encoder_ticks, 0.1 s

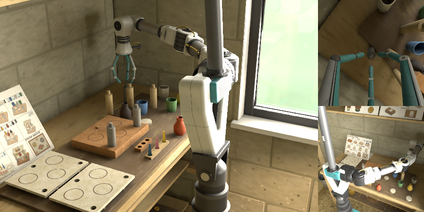R joints 95 49 -79 39 -99 96 61, 679 -513 122, 0 0 -100, -30 95 0, 49, tips 0 -31 199, 27 15 199, -27 16 200. Torso joints 289. Base. Camera -429 1189 887, 43 -80 -41, -88 -47 -2
3125,2609,1151,2488,922,3145,2748,49,0,-31,199,27,15,199,-27,16,200,289,0,0,2048

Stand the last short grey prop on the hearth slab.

3080,2618,1153,2505,931,3104,2750,49,0,-31,199,26,15,199,-27,16,200,289,0,0,2048
